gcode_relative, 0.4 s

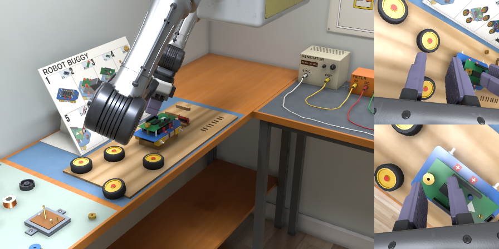R 342 16 986, 21 35 -91, 72 -68 -9, 28. L 316 197 1042, 66 -20 -73, 16 -91 38, 28. Base. Camera -602 1200 1672, 51 -74 -44, -83 -56 -1

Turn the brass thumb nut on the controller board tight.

T1 G91 G1 X0.2 Y-25.2 Z2.5 A15.3 B-12.2 C11.3 S28.4
T2 G91 G1 X3.0 Y-21.4 Z-9.3 A-13.3 B13.6 C14.7 S27.9
